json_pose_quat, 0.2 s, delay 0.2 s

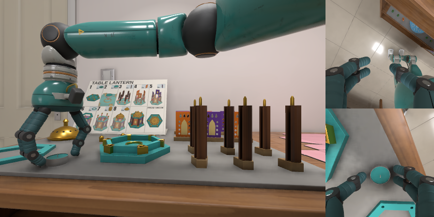R 543 37 31, -1 3 -100, -56 83 3, 49, tips 0 -34 145, 12 33 147, -12 33 147. L 327 324 235, 0 0 -100, 0 -100 0, 35, tips 0 27 145, 12 -25 146, -12 -25 146. Base. Head -25 0. Camera 180 -37 123, 91 -42 0, -42 -91 0
{"right": {"position": [0.543, 0.037, 0.031], "rotation": [0.001, 0.291, -0.957, -0.016], "gripper": 0.049, "thumb": [0.000, -0.034, 0.145], "index": [0.012, 0.033, 0.147], "middle": [-0.012, 0.033, 0.147]}, "left": {"position": [0.327, 0.324, 0.235], "rotation": [0.000, 1.000, 0.000, 0.000], "gripper": 0.035, "thumb": [0.000, 0.027, 0.145], "index": [0.012, -0.025, 0.146], "middle": [-0.012, -0.025, 0.146]}, "base": [0.000, 0.000, 0.000], "head": [-0.430, 0.000]}

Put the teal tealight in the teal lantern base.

{"right": {"position": [0.543, 0.036, 0.031], "gripper": 0.026, "thumb": [0.000, -0.022, 0.145], "index": [0.012, 0.021, 0.147], "middle": [-0.012, 0.021, 0.147]}, "left": {"gripper": 0.036, "index": [0.012, -0.026, 0.146], "middle": [-0.012, -0.026, 0.146]}}
